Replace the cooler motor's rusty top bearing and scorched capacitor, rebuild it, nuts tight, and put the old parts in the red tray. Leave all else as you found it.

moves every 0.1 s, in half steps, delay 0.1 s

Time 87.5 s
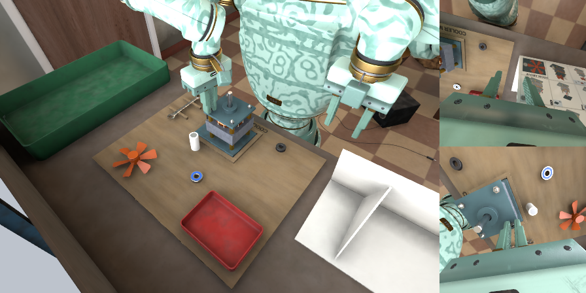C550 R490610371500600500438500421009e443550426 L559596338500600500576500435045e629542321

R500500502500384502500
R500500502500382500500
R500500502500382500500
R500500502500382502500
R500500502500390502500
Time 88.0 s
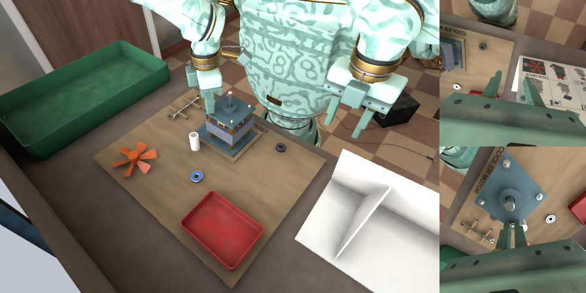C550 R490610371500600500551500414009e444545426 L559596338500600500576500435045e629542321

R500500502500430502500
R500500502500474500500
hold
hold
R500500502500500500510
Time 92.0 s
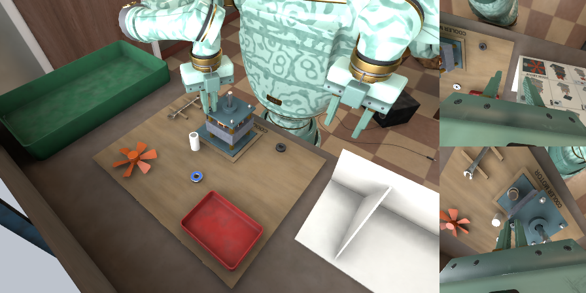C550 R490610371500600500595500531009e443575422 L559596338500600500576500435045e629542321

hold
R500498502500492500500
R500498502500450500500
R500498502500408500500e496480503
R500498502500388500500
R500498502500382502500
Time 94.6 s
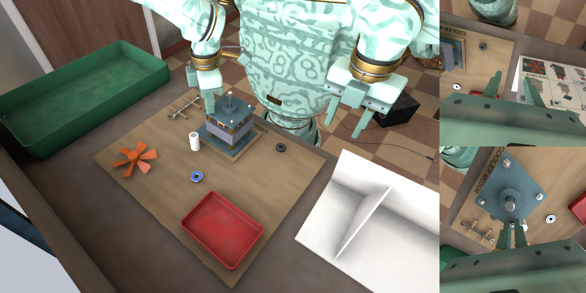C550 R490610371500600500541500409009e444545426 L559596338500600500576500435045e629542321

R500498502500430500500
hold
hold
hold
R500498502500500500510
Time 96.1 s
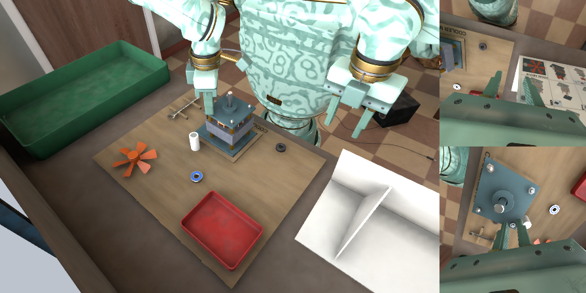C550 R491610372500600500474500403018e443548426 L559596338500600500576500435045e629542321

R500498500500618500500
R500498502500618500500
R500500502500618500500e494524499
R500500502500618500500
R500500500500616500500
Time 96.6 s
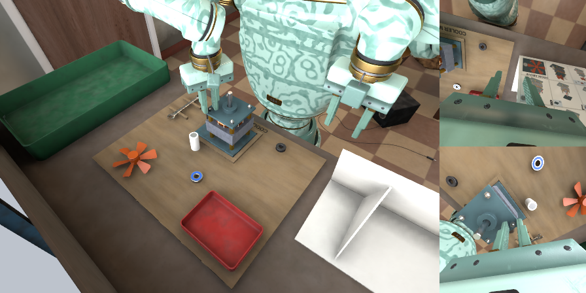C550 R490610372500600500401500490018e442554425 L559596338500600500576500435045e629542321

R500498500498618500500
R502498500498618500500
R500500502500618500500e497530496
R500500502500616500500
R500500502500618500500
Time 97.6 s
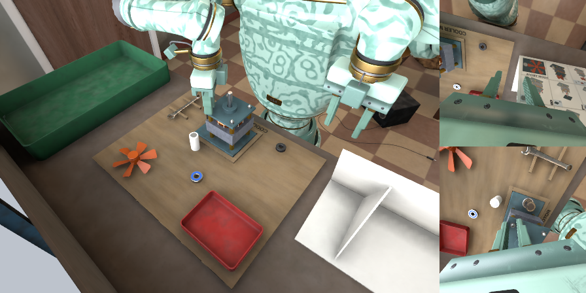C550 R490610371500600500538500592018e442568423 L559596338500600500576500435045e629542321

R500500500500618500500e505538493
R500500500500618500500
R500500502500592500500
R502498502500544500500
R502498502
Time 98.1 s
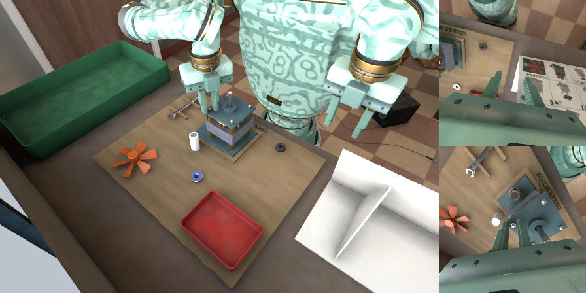C550 R490610372500600500595500532018e443575422 L559596338500600500576500435045e629542321

R500500500500500500500
hold
R500500500500500500482
hold
hold
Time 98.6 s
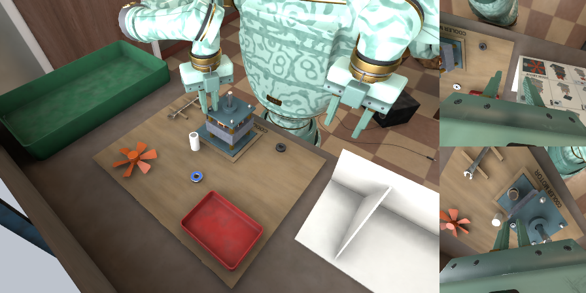C550 R490610371500600500595500531009e443575422 L559596338500600500576500435045e629542321

hold
R500498502500474500500
R500498502500426500500
R500498502500394500500
R500498502498384502500
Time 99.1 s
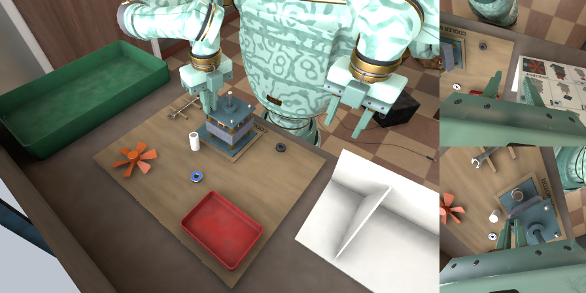C550 R490610371501600500572499570009e442571423 L559596338500600500576500435045e629542321

R500498502498382502500
R500498502500382502500
R500498502500382502500
R500500502500382502500
R500500502500382500500
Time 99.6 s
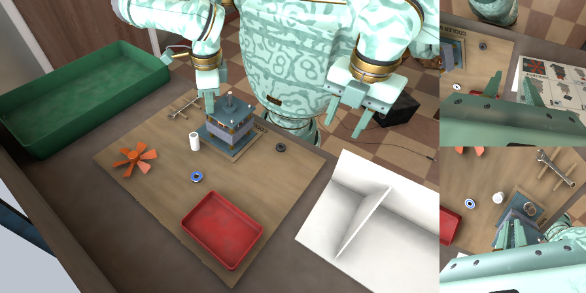C550 R490610371500600500471500596009e442562424 L559596338500600500576500435045e629542321

R500500502500382500500
R500500502500384500500e501480504
R500500502500384500500
R500500502498382500500
R500500502498382500500
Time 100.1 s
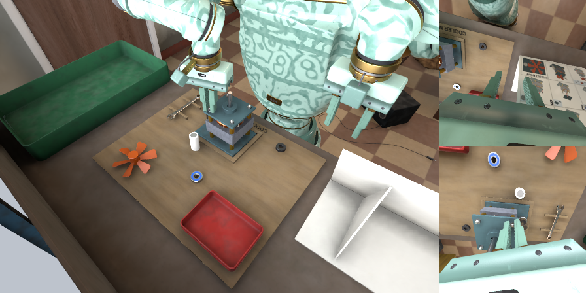C550 R490610371501600500402501518009e442556425 L559596338500600500576500435045e629542321

R500500502500382502500
R500500502500382502500
R500500502500382502500
R500500502500382500500
R500500502500382500500
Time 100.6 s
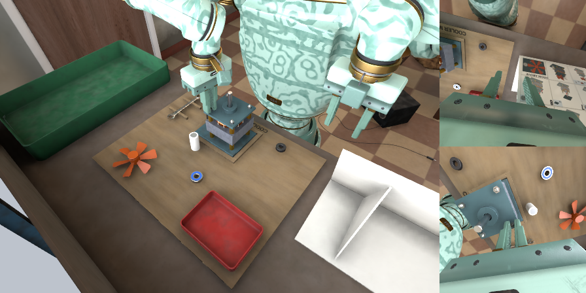C550 R490610371500600500447500415009e443550426 L559596338500600500576500435045e629542321

R500500502500382500500
R500500502500382502500
R500500502500384502500
R500500502500384500500
R500500502500382500500
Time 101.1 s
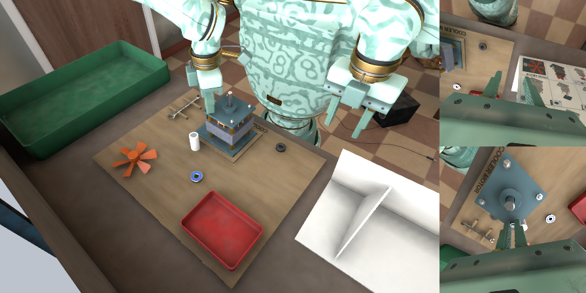C550 R490610371500600500541500409009e444545426 L559596338500600500576500435045e629542321

R500500502500408502500
R500500502500454502500
R500500502500488500500
hold
hold
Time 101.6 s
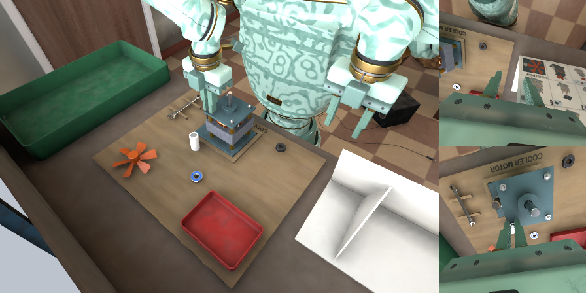C550 R490610371500600500575500434009e445543427 L559596338500600500576500435045e629542321

R500500502500500500510
R500500502500500500509
R500500500
hold
R500498500500526500500
R500498502500570500500e495518497
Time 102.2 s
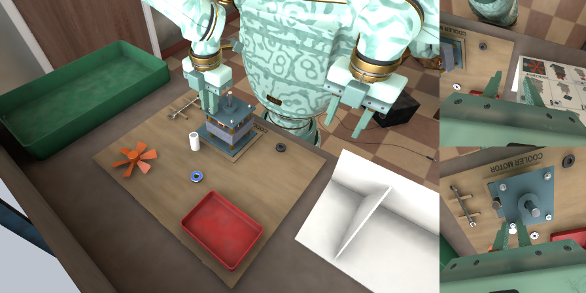C550 R490610371500600500574500432018e445544426 L559596338500600500576500435045e629542321

R500500502500602500500
R500500500500612500500
R502498500500612500500
R502498500500612498500
R500500502498612498500
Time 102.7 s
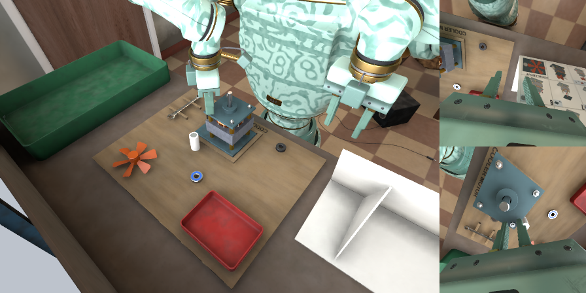C550 R491610371500600500489500401018e443549426 L559595338500600500576500435045e629542321

R500500500498612500500
R500500502500614500500
R500498500500614500500
R500500502500614500500
R500500502500612500500
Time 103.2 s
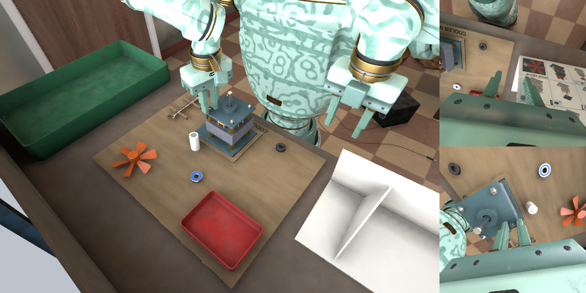C550 R490610371500600500404500470018e442553425 L559596338500600500576500435045e629542321

R500500502500612500500
R502500500500612498500
R502498500500614498500
R500498500500614500500
R500500502500612500500
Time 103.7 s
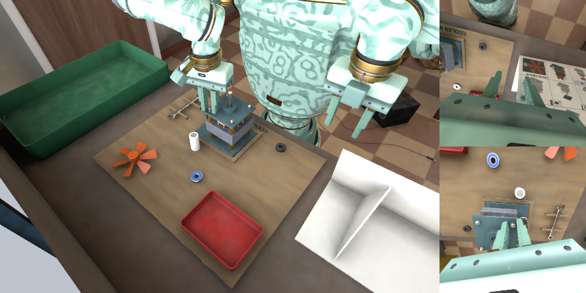C550 R490610371501600500420501560018e442559425 L559596338500600500576500435045e629542321

R500500502500612500500e499532496
R500500502500612500500
R500500500500614500500
R502500500500588500500
R502498500500544500500
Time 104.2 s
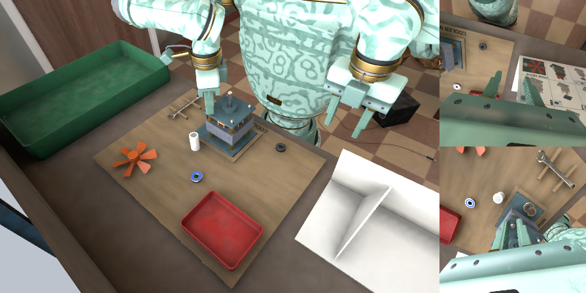C550 R490610371500600500510500599018e442566424 L559596338500600500576500435045e629542321

hold
R500500502
hold
R500500502500498500482
hold
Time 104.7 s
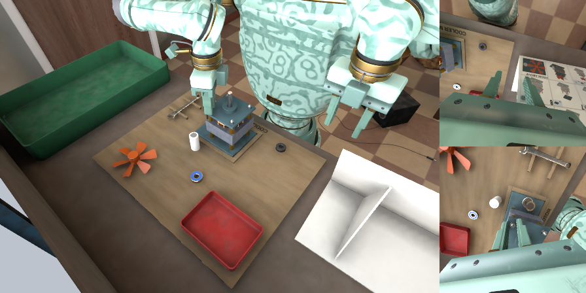C550 R490610371500600500520500598010e442566424 L559596338500600500576500435045e629542321

hold
hold
R500498502500474500500
R500498502500426500500
R500498502500394500500
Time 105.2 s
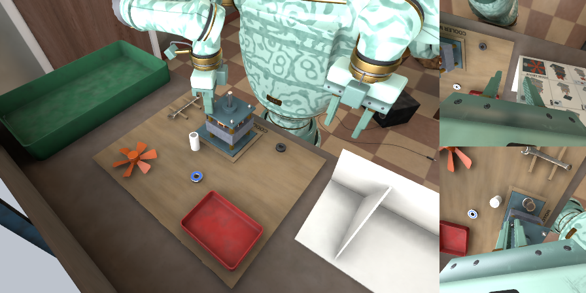C550 R490610371500600500495500600009e441564424 L559596338500600500576500435045e629542321

R500498502500382502500
R500498502500380502500
R500498500500380500500
R500498500500380500500
R500498502500380502500
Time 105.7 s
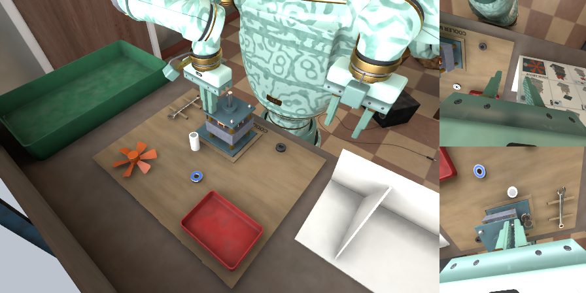C550 R490610371501600500414500551009e442556425 L559596338500600500576500435045e629542321

R500498502500380502500
R500498502500380500500e501484504
R500498500500380500500
R500498500500380500500
R500498500500380500500
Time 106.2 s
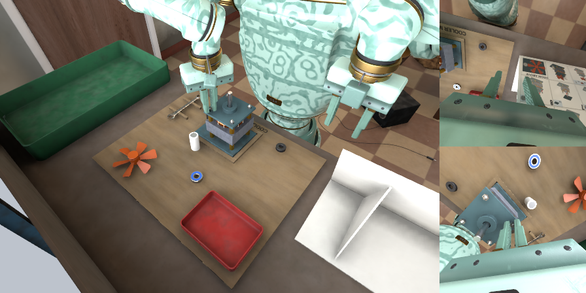C550 R490610371500600500416500445009e443551426 L559596338500600500576500435045e629542321

R500498502500382500500
R500496502498382500500
R500496502500380500500
R500496502500380500500
R500494502500380500500
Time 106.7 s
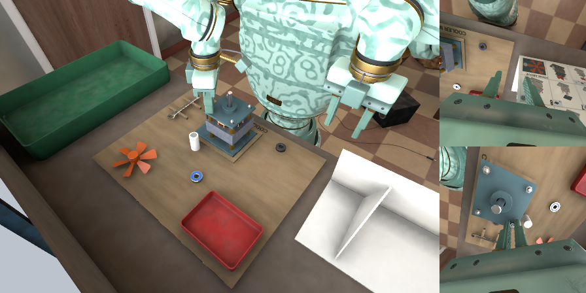C550 R490610371500600500511500401009e444546426 L559596338500600500576500435045e629542321

R500492502500380502500
R500492502500380502500
R500490502500380500500
R500490502500380500500
R500496502500406500500
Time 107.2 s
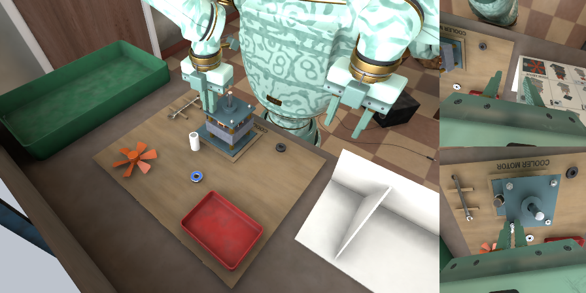C550 R490609372500600500594500466009e445542427 L559595338500600500576500435045e629542321

R500500500500454500500
hold
hold
hold
R496482501500504500500
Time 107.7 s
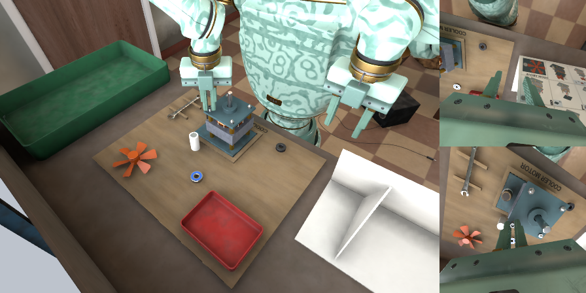C550 R490609372500600500600500497009e445541427 L559596338500600500576500435045e629542321

R486466503500510500500
R463474507500524500500
R439496509500542500500
R418524509500560500500
R408548509500572500500
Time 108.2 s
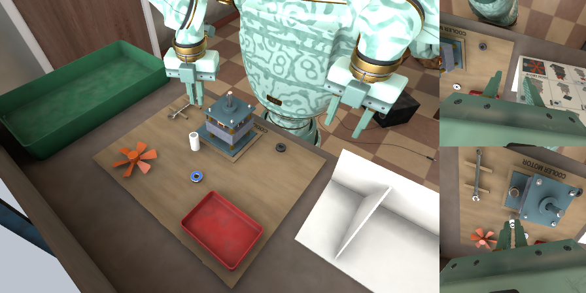C550 R478606373501600500594499467009e441541434 L559596338500600500576500435045e629542321

R404564510500578500500
R405572512500580502500
R409572513500576502500
R417568511498572502500
R432560508498558500500
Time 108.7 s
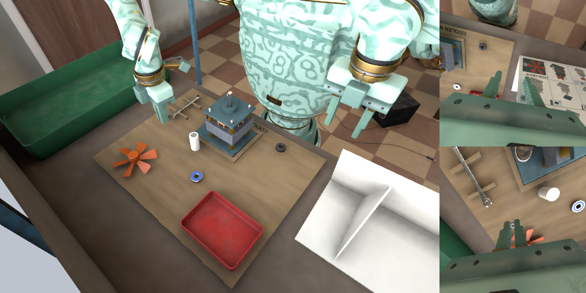C550 R452627376500600500545500411009e433554443 L559596338500600500576500435045e629542321

R450554505500542500500
R474546503500522502500
R494540501
R502528500498500500500
R502518500
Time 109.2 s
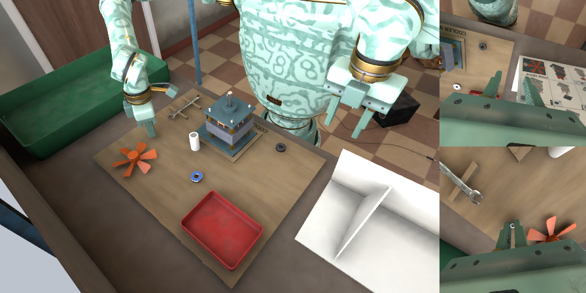C550 R447637376500600500532500405009e432561444 L559596338500600500576500435045e629542321

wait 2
R500502502
hold
R500502502500500500515
R500500502
hold
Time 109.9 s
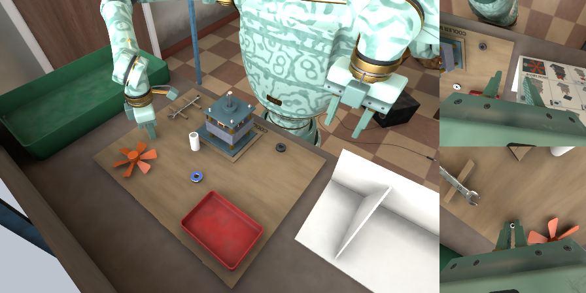C550 R447638376500600500532499405022e432562444 L559596338500600500576500435045e629542321

hold
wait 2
R502478502500502500500
R507460503500510500500
R519454503500534500500
R531462504500560500500
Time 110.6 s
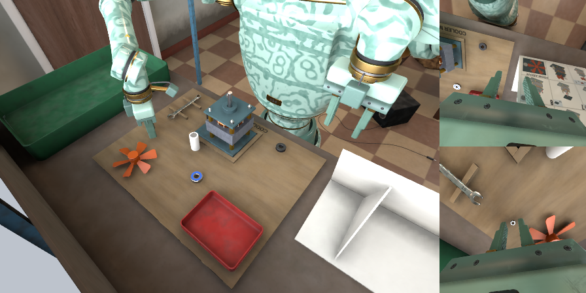C550 R448632377500600500526500403024e432559445 L559596338500600500576500435045e629542321

R542466506500580500500
R548466507500592500500
R550468509500598500500
R550468509500600498500
R550468509500600498500
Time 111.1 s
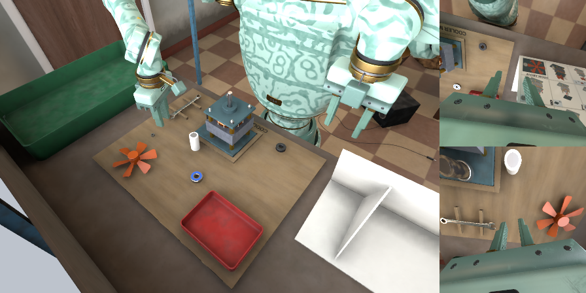C550 R459623378499600500449499414024e432557445 L559596338500600500576500435045e629542321

R550468509502600498500
R552468509502600498500
R552468509500600500500
R550470509500600500500
R550470509500600500500
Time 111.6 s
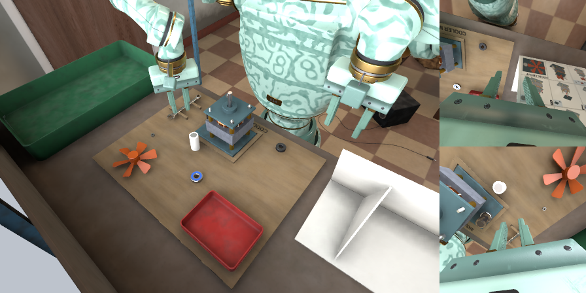C550 R473615380500600500401500489024e434557441 L559596338500600500576500435045e629542321

R550468509500600498500e508512476
R550468509500600498500
R553472511502600498500
R555476510502600500500
R555480510500600500500
